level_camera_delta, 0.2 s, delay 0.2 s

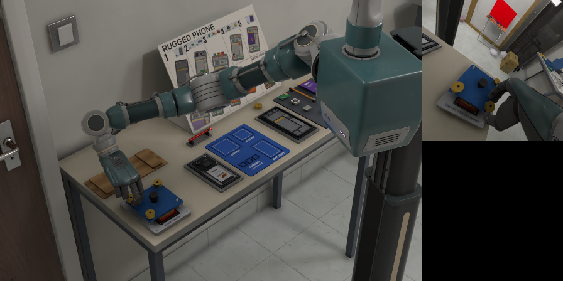R -245 1150 1299, 1 100 1, 65 0 -76, 30, tips 15 24 124, 23 69 126, 6 69 125, -10 40 66, -21 39 60. Base. Camera 1205, -1 60 80, 100 2 0

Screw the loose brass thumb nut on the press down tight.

R501502498501503501490t500505500i500494499m500496500r500500499l500500500 B500500500
